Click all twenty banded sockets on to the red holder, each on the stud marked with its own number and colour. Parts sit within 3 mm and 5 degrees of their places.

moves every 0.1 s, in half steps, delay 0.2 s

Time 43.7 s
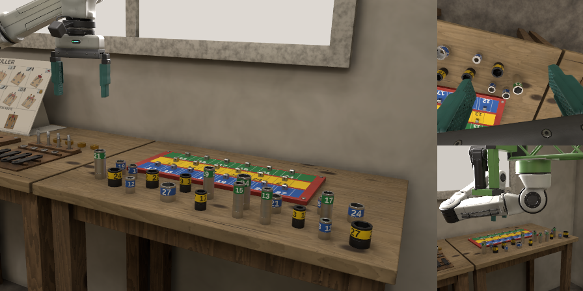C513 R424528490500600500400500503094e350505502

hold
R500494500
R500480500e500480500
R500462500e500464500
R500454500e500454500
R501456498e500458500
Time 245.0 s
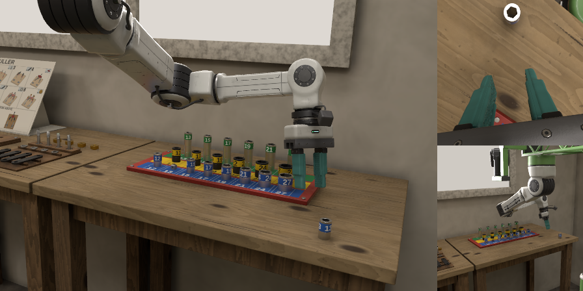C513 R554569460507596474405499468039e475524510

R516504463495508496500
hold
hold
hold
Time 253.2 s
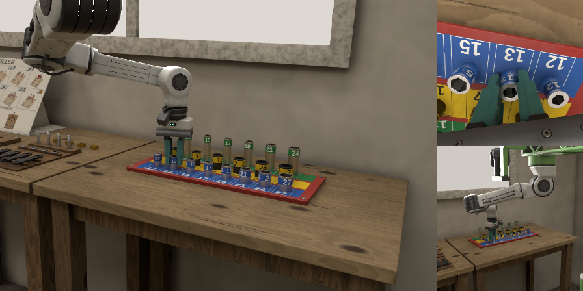C513 R472581538500600500400500508022e396503511

hold
hold
R500498500
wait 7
R500500500500500500510
R500500500500500500507
hold
hold
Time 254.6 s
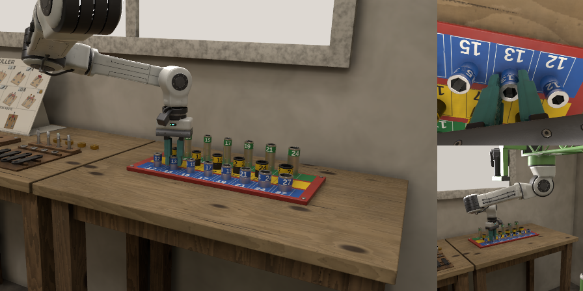C513 R472581538500600500400500508022e396504511

hold
hold
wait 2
R500462496
R497426490500500500531
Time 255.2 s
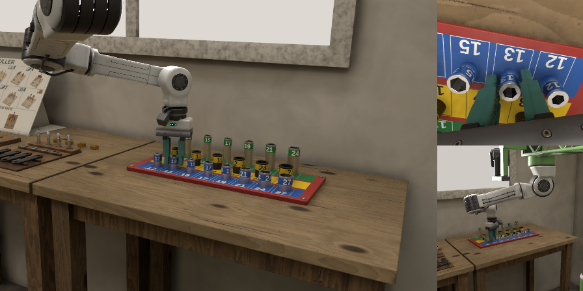C513 R472581539500600500400500508029e396504511

R494412470
R489418449e471454491
R485424432e468472484
R483430425e470496478
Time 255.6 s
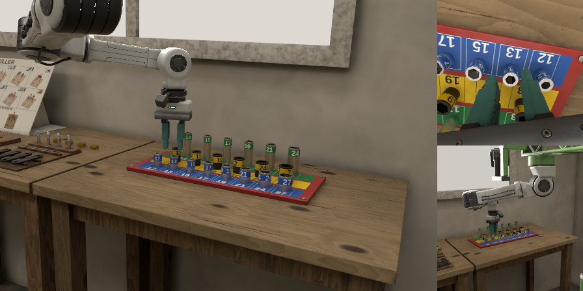C513 R471564532500600500400500508036e391495510

R485434426
R486438429e476490485
R486448439e483496487
R490458452e490494492
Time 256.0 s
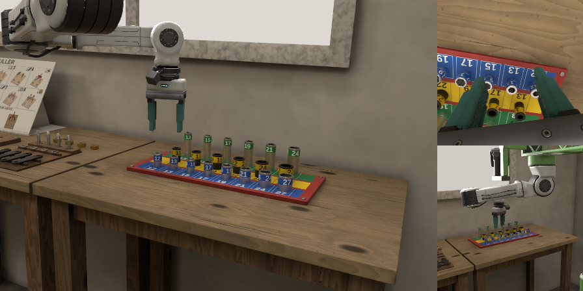C513 R467550517500600501400500508060e385493506

R493476472e497490497
hold
hold
hold
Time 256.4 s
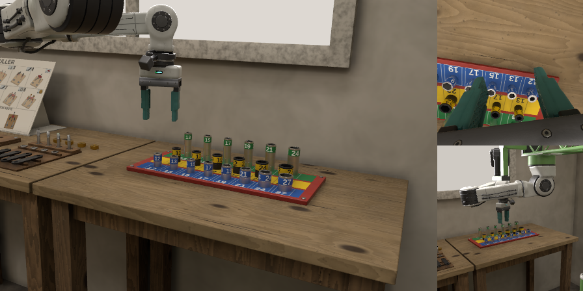C513 R465544510500600500400500508060e383492505

hold
hold
hold
hold
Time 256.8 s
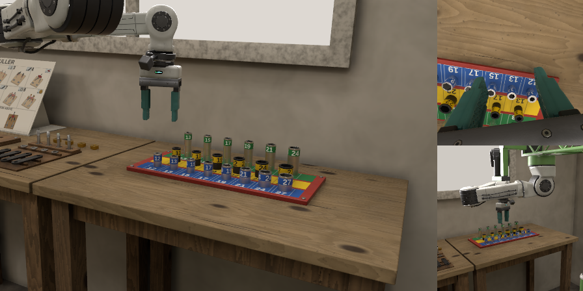C513 R466544510500600500400500508060e383492505

hold
hold
hold
hold
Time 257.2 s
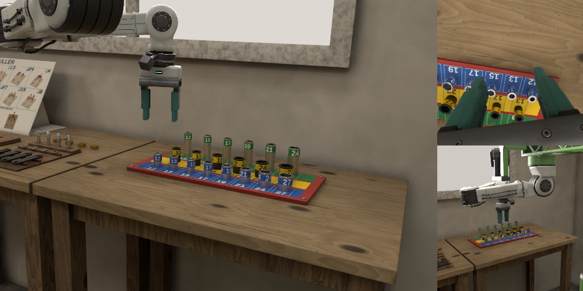C513 R466544510500600500400500508060e383492505

done
